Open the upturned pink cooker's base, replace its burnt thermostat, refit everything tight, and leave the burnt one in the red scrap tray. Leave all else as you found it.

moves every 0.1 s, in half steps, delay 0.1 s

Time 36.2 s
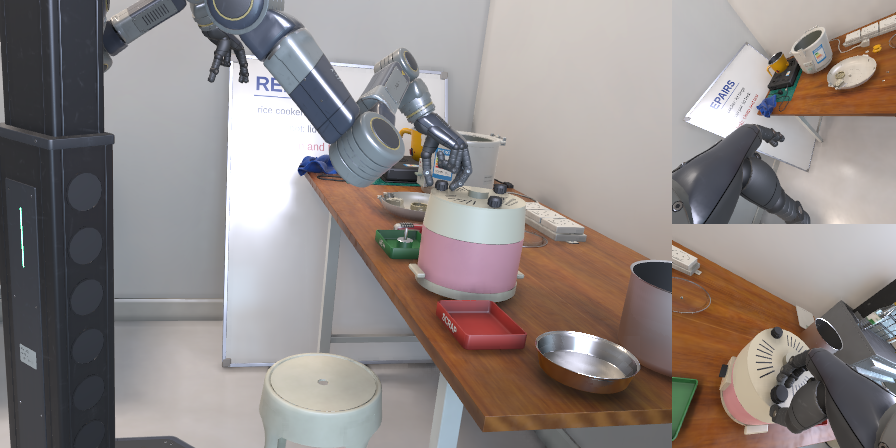C517 R559570556500600501596500473032t515524625i524571626m506570625r490541564l478539559e515547491 L434536657500600500444500417096t515512623i523394624m506394625r490460566l479461560e355528630

hold
hold
Rt500505500i500496500m500496500
Rt500506500i500494500m500495500
Rt500506500i500494500m500495500
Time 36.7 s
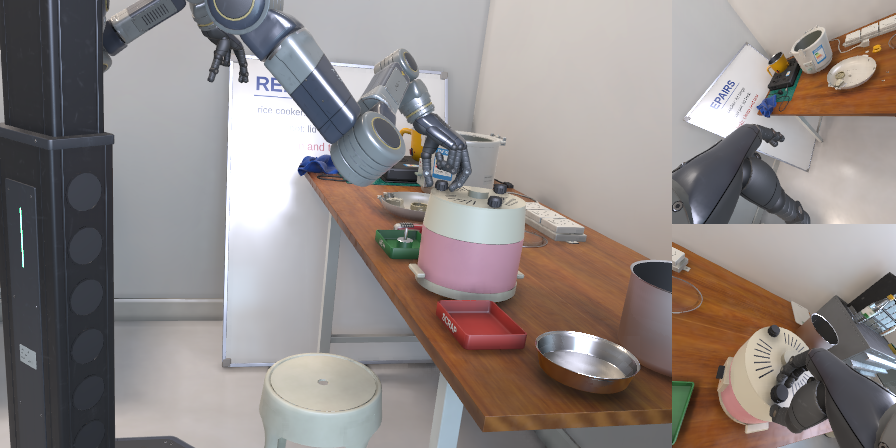C517 R559570556500600500596500470030t515525625i524570626m506569625r490541566l478539560e516547493 L434535656500600500444500417096t515512623i523394624m506394625r490460566l479461560e355528630

Rt500502500i500499500m500499500
Rt501507498i499497499m500498499r500500499l501500499
Rt501511497i499495498m500496498r500500497l501500497
R498498498500498500500t501508498i499496499m500497499
R500498498500480500500t501509498i499496499m500497499r500500497l501500497
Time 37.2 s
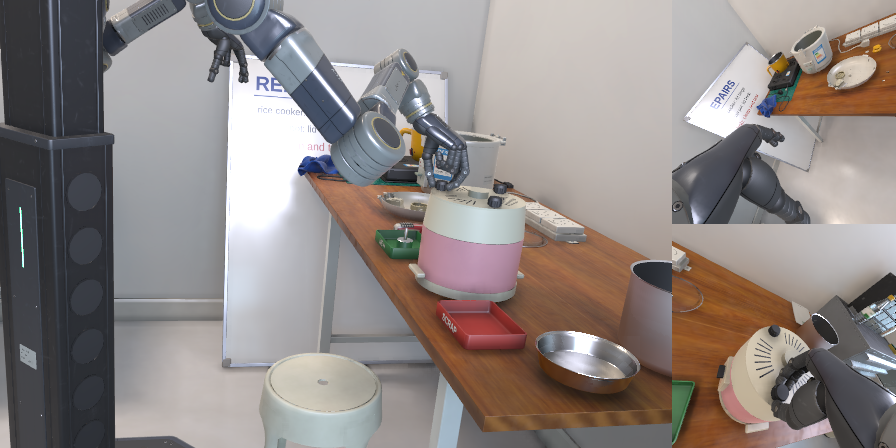C517 R559570556500600500596500471020t515530624i524565625m506564625r490541564l479539558e516547493 L434535657500600500444500417096t515512623i523394624m506394625r490460566l479461560e355528630

R500498498500456500500t501511497i499495499m500496499r500500497e491496457
R499498496500426502500t501512496i500494498m500496498l501501498
R499498496500402502500t501514496i500492498m500494498r500500497l500500498e471488416
R499498496502394500500t501515496i499491498l500500498
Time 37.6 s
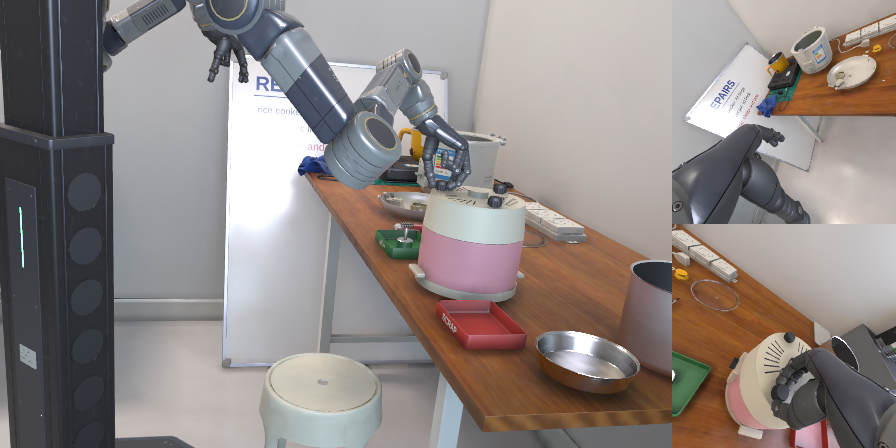C517 R559570556499600499599501512019t515531624i524565625m506564625r490541560l479540555e514546484 L434535657500600500444500417096t515512623i523394624m506394625r490460566l479461560e355528630

R497498496502392500500t501517495m500493498r500501497l500500498e483468428
R498498498502394500500t501518494i498490497l500501498
R500498498502398502500m500492497
R500498498502400502500r500501499l500501499
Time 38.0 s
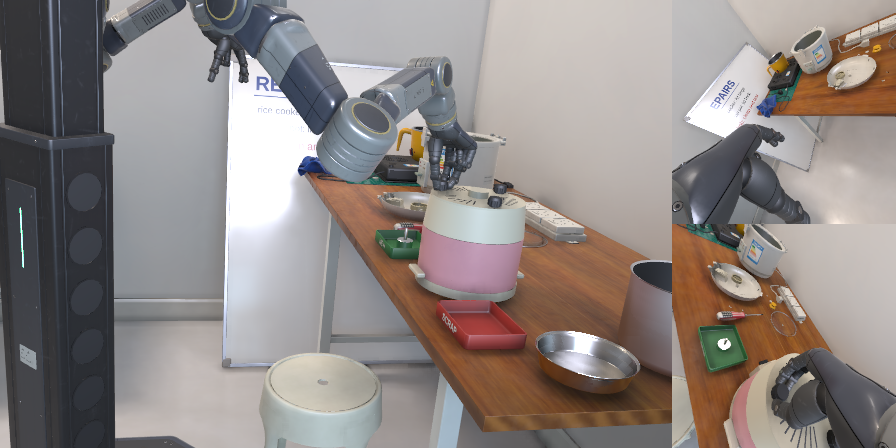C517 R559570556500600499560501580018t515532624i523565625m506564625r490541557l479540552e510540468 L434535656500600500444500417096t515512623i523394624m506394625r490460566l479461560e355528630

R500498498502400502500t501517495i499489497l500501499
R500498498500398502500
R500498498500394500500r499501499l500501499
R500498498502390500500e563458567
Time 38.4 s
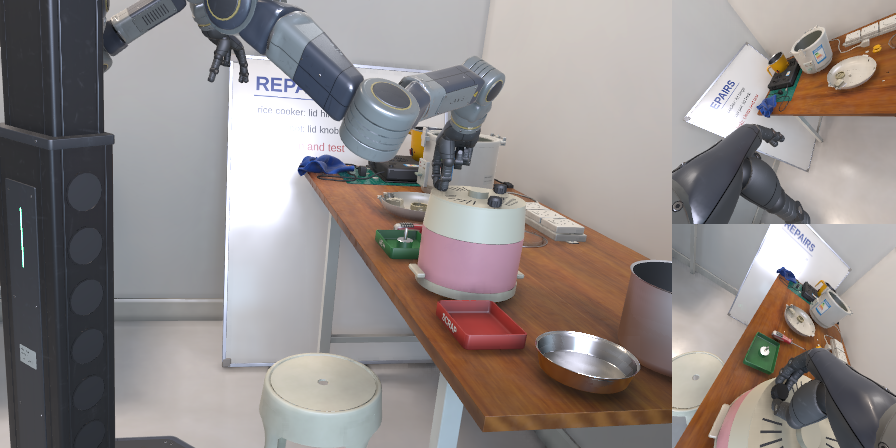C517 R560570556500600499489501599018t515532624i524565626m506564625r490542557l478541551e517533470 L434535657500600500444500417096t515512623i523394624m506394625r490460566l479461560e355528630

R498498498502390500500t501515495i498490497
R498498498500402500500t500514495m500493497
R498498498500420500500i499491497
R498498498500448500500
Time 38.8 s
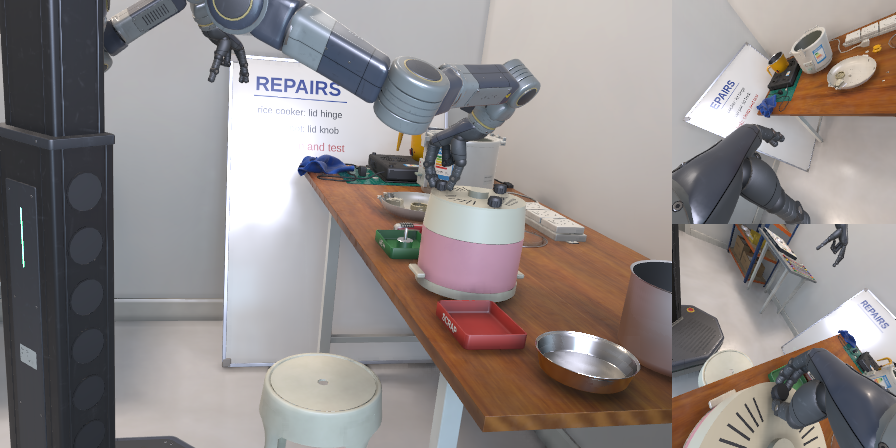C517 R560570556500600500424500564018t515531624i524565625m506564625r490543556l478542551e529524486 L435536657500600500444500417096t515512623i523394624m506394625r490460566l479461560e355528630

R497496496500478500500t501516495i499490497m500492497
Rt502517495
hold
hold
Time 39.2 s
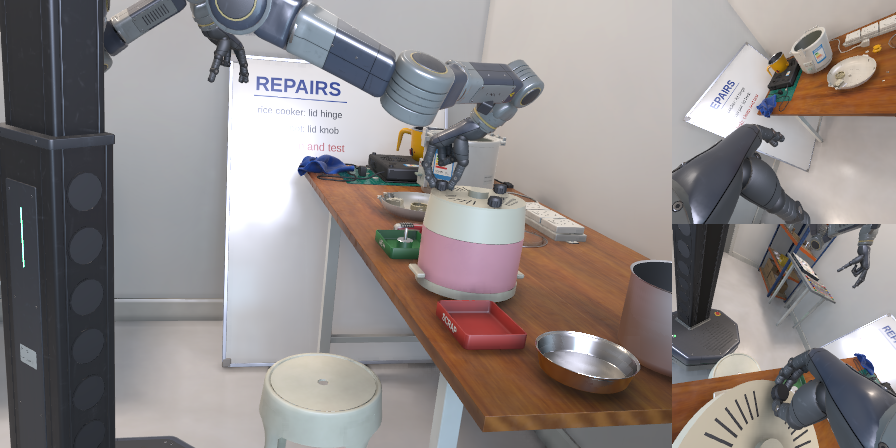C517 R560570556499600500414499551018t514531624i524565625m506564625r490543556l478542551e532522492 L434536657500600500444500417096t515512623i523394624m506394625r490460566l479461560e355528630

R497498496498504498500t501509498i499495499m500496499e504492497
R497498496498510498500t500499500i500499500m500499500
R497496496500526500500t500499500i500501500m500501500
R497496496500544500500t500498500i500503500m500503500
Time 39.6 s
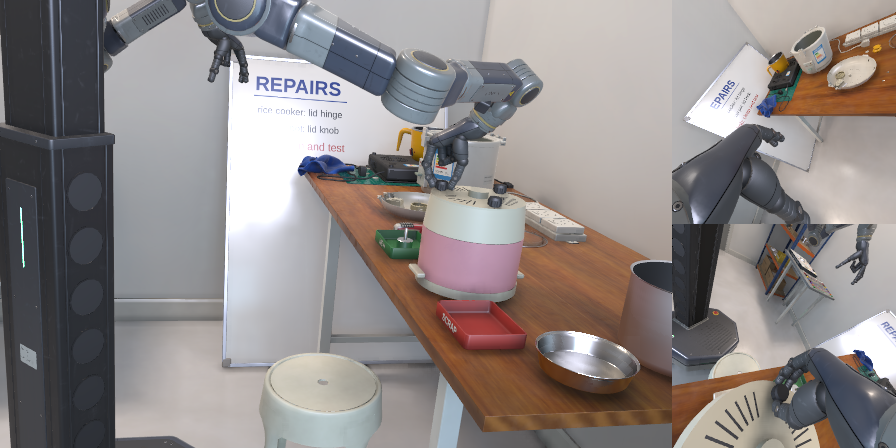C517 R560570556500600499417500555021t513529624i524565626m506565625r490543556l478542551e532521491 L434535657500600500444500417096t515512623i523394624m506394625r490460566l479461560e355528630

R497494496500572498500t501497500i500504500m500504500
R498494498500598498500t501495500i500505500m500504499r500499502l500499501e452536423
R498494498502608500500i500502500m500503499r501497503l501497503
R496496499502608500500t501497500r500498506l500499504e441534432
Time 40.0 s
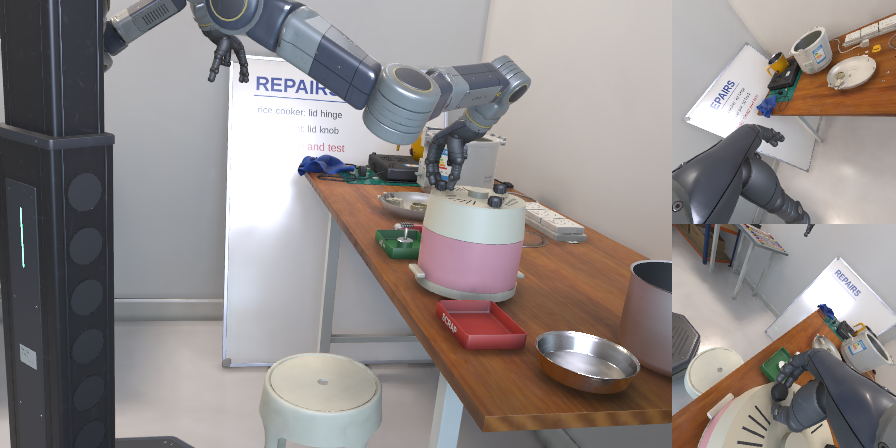C517 R560569555500600499462501593030t514525624i524570625m506570625r490542557l478541551e525527478 L435535656500600500444500417096t515512623i523394624m506394625r490460566l479461560e355528630

R494498501500606500500m500500501r500499504l501499503e442540454
R494498503500604500500l501500505e440570493
R496498503500604500500m500499500r500500502e448574516
R498498500500606500500i499500500r500500502l500500504
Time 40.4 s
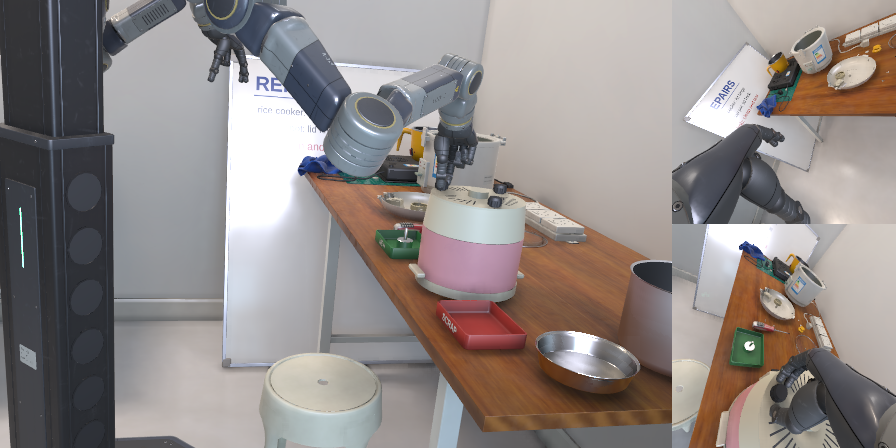C517 R559569556500600499530501595032t515524624i524570625m506571626r490540562l479539556e512538469 L434535656500600500444500417096t515512623i523394624m506394625r490460566l479461560e355528630

R498498500500608500500r500500502l500500502
R496500501498608500500r500500502
R498502500498610500500r500500502e525520571
R498502500498610498500
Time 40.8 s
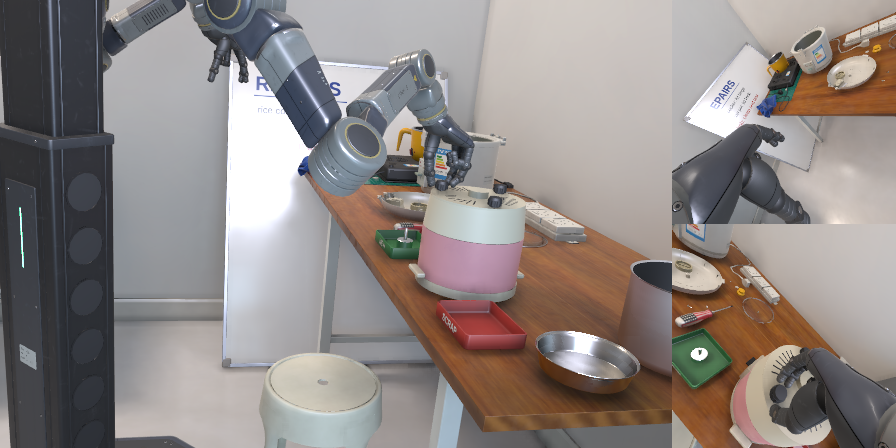C517 R559569556499600501594501535031t515524624i523570625m506570625r490540565l479539559e508548477 L434535656500600500444500417096t515512623i523394624m506394625r490460566l479461560e355528630

R498504500498594498500e542494572
R498506498498572500500
R497504496496542501500
R498502498498516500500
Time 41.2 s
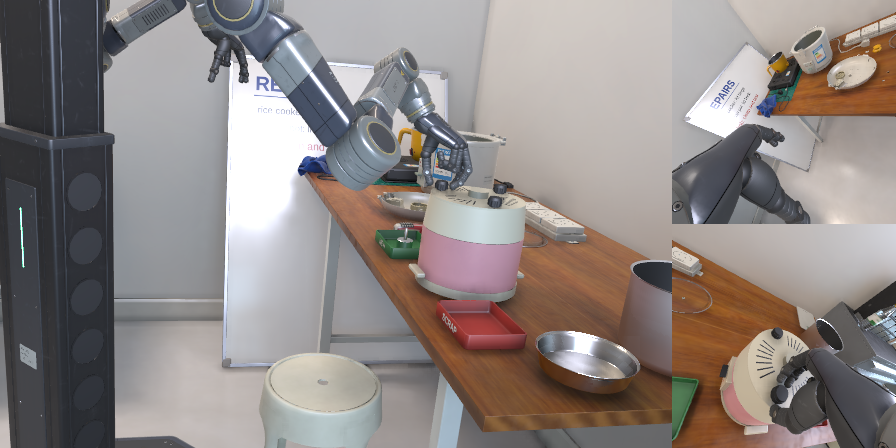C517 R559570556500600501596500474032t515524624i523570625m506570625r490540566l479539560e514548491 L434536657500600500444500417096t515512623i523394624m506394625r490460566l479461560e355528630

R498500498
hold
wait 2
Rt500505500i500495500m500495500
hold
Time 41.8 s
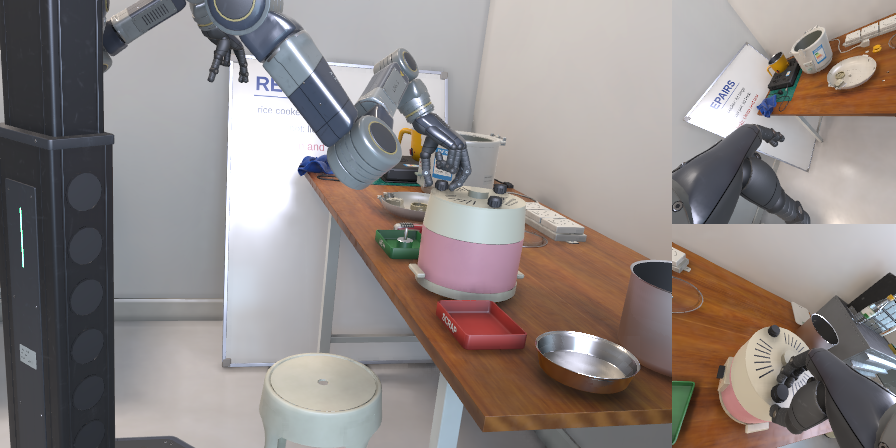C517 R559570556500600500596500471032t515524624i523570625m506570625r490540566l479539560e515549494 L434535657500600500444500417096t515512623i523394624m506394625r490460566l479461560e355528630

Rt500505500i500495500m500495500
Rt500501500i500499500m499500500
Rt501505499i500497499m500498499l500500499
Rt501512497i499493498m500495498r500500497l500500497
Rt501512496m500494498l501500497
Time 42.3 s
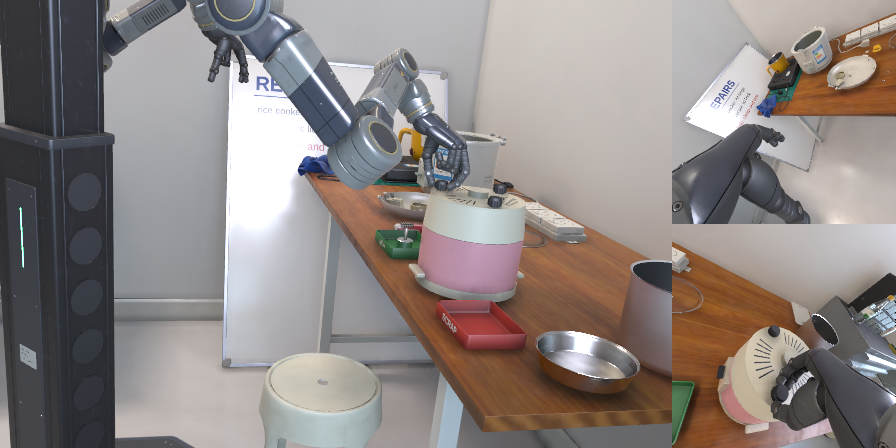C517 R559570556500600500596500471022t515529624i524566626m506566625r490540566l479539559e515549494 L434535657500600500444500417096t515512623i523394624m506394625r490460566l479461560e355528630

Rt501511497i499492498m500494498r500500497
R500498498500492500500t501511497r500500497l501501498
R500498498500470502500i499492498l500500498
R498498498500444502500t501512496i499492498r500500497l500500498e486496450
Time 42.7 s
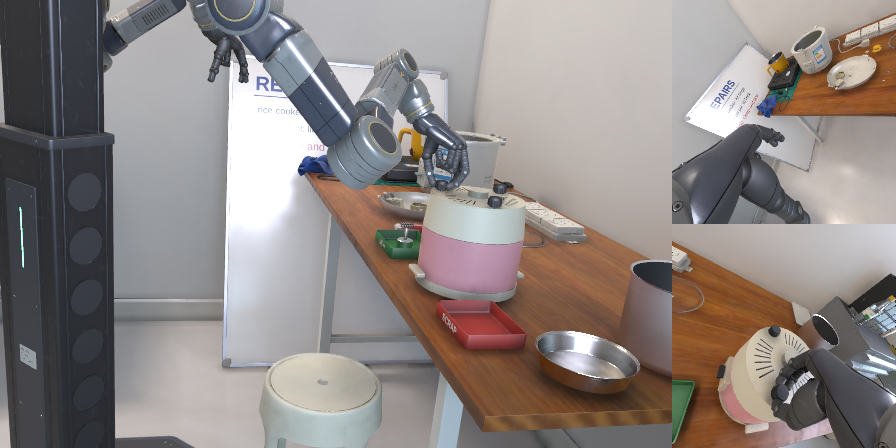C517 R559570556500600500596500473019t515530624i524565625m506564625r490540562l479540556e515549493 L434535657500600500444500417096t515512623i523394624m506394625r490460566l479461560e355528630

R498498498500416500500t501513496r500501497l500500498
R497498496502398500500m500494498l500501498e471486416
R497498496502392500500t501515496i499491498r500501498l500501498
R497498496500392500500t501516495i498490497m500493497r500501498l500501498
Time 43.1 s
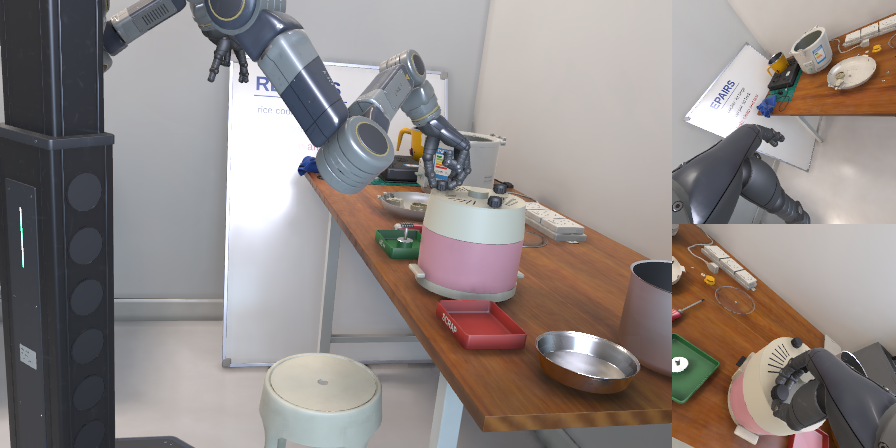C517 R559570556499600499595501530019t515531624i524565625m506564625r490541559l479540553e510547478 L434535656500600500444500417096t515512623i523394624m506394625r490460566l479461560e355528630

R500500498500396502500
R500500498502400502500i498489497m499492497r500501499l500501499
R499498496502400502500r499501499
R499498496502400502500
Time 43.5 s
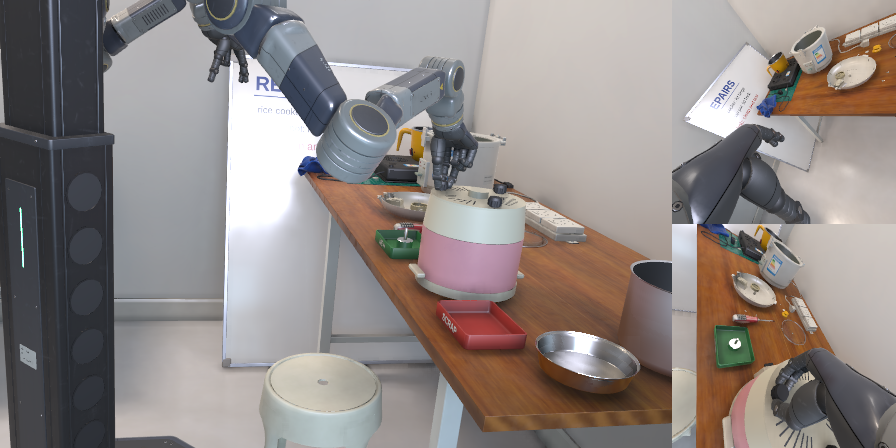C517 R559570556500600499546501589018t516531624i524565625m506564624r490542557l478541551e510540469 L434535657500600500444500417096t515512623i523394624m506394625r490460566l479461560e355528630

R500500498500396500500
R500498498500392500500e565454553
R500498498500390502500
R500498500500392500500
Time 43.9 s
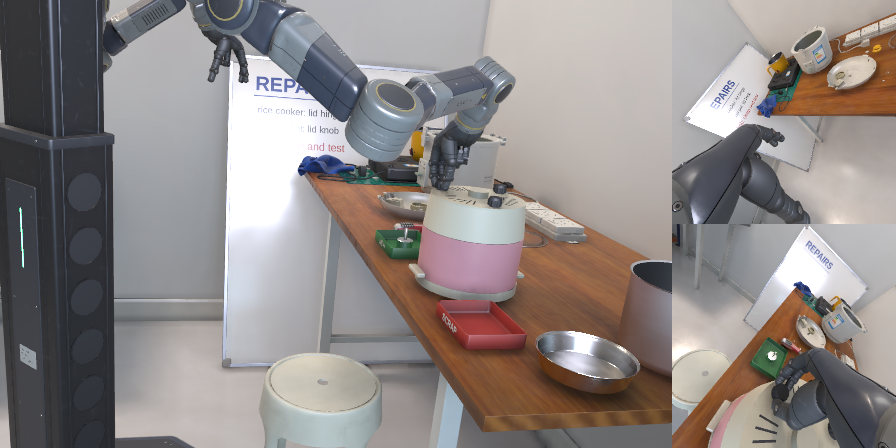C517 R560570556500600499471501596018t515532624i524565626m505564624r490542556l478542551e521531475 L434535657500600500444500417096t515512623i523394624m506394625r490460566l479461560e355528630

R500494500500408500500e548454577
R500492498500430500500
R498494498500462500500
R498498498500486500500
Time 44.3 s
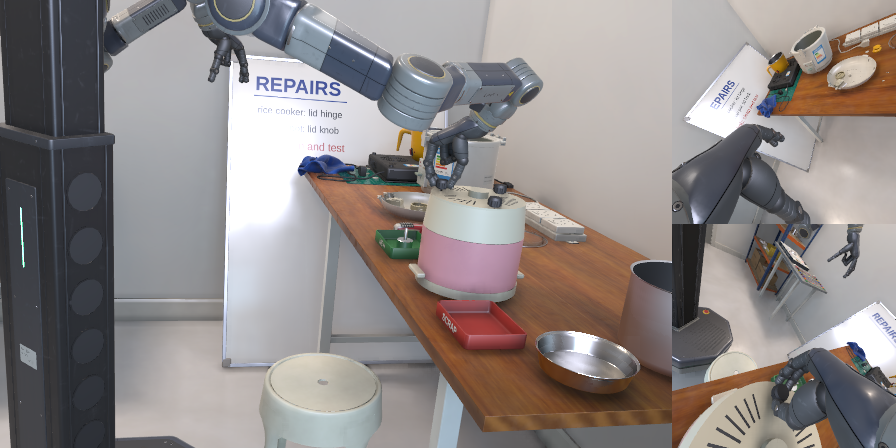C517 R560570556500600500420500560018t515531624i524565626m505564624r490542556l478542551e531522490 L435535657500600500444500417096t515512623i523394624m506394625r490460566l479461560e355528630

hold
hold
R498496498
R498490498
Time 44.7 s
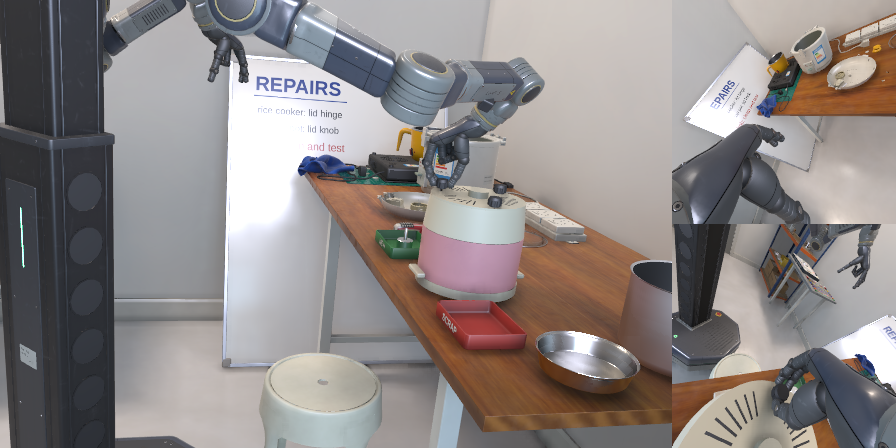C517 R560569556499600500414500551018t515531624i524565626m505564624r490542556l478542551e532522492 L434535656500600500444500417096t515512623i523394624m506394625r490460566l479461560e355528630

R498476498500502500500
R499466496500510500500
R500472490500544500500e487502457
R501484482500576500500e468522426
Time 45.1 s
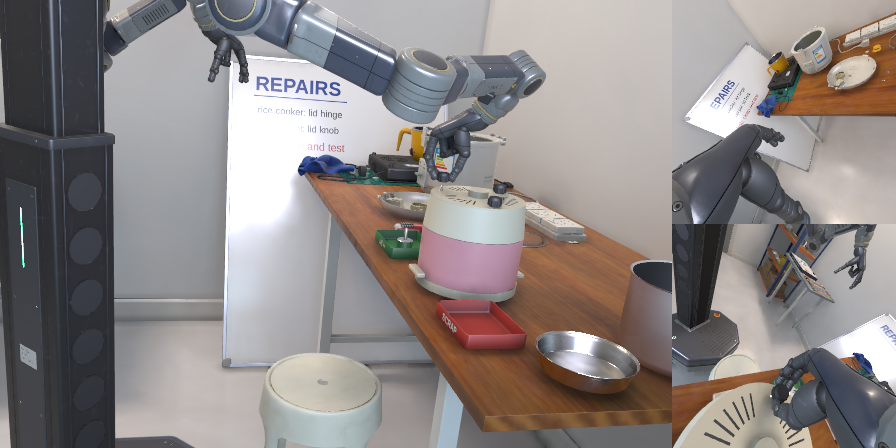C517 R560565556500600500415500553018t515531624i524564626m505564624r490542556l478542551e532520491 L434535657500600500444500417096t515512623i523394624m506394625r490460566l479461560e355528630

R502494475500592500500e453536416
R504496475500594500500e445538421
R505498477500594500500e443536432
R503498479500596500500e442532440
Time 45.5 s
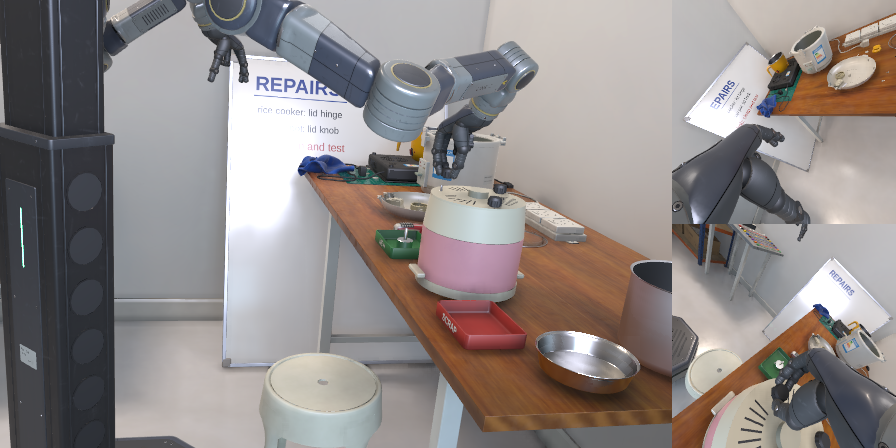C517 R561563551500600499464500593018t515531624i524564626m505564624r490542556l478542551e523527474 L434535656500600500444500417096t515512623i523394624m506394625r490460566l479461560e355528630

R503498479500596500500e444526450
R503498479500594500500
R503498479500594500500
R503500477500594500500
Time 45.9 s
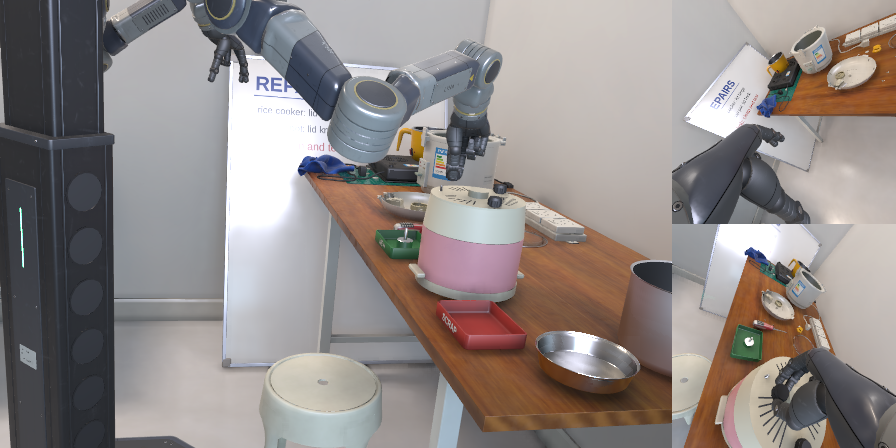C517 R563563547499600500534501594018t515531624i524564626m505564624r490542556l478542551e511533463 L434535656500600500444500417096t515512623i523394624m506394625r490460566l479461560e355528630

R505500477500594500500
R505500479498596500500
R505504479498596500500e515518532
R505510479498588498500e520516537
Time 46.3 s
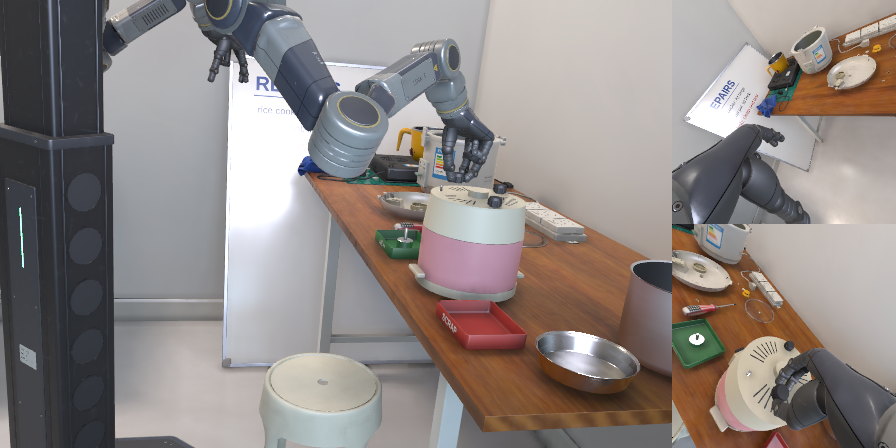C517 R564563542499600500587501549018t515531624i524564626m505564624r490542556l478542551e507538463 L434535656500600500444500417096t515512623i523394624m506394625r490460566l479461560e355528630

R502526486498556498500e509518529
R499538494498522500500e494518513
R497530496
R499516496
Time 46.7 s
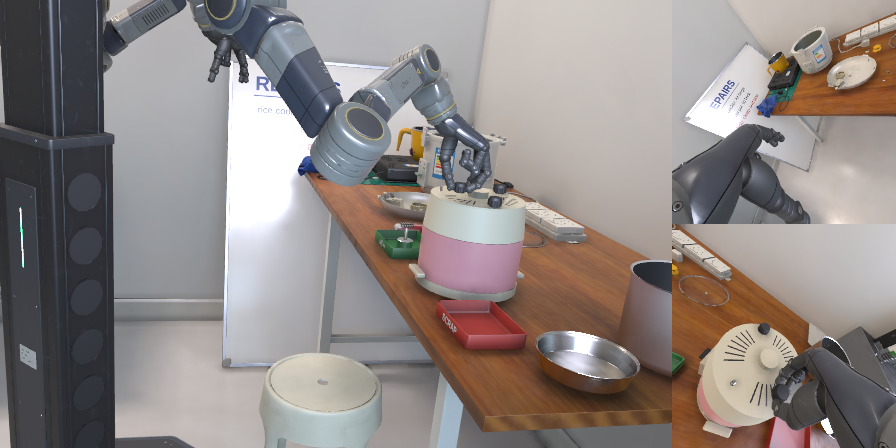C517 R565567539500600500600500509018t515531624i524564626m505564624r490542556l478542551e507542468 L434536657500600500444500417096t515512623i523394624m506394625r490460566l479461560e355528630

R500508498
R498504498t500515495i498489496r500501500
hold
R498500498
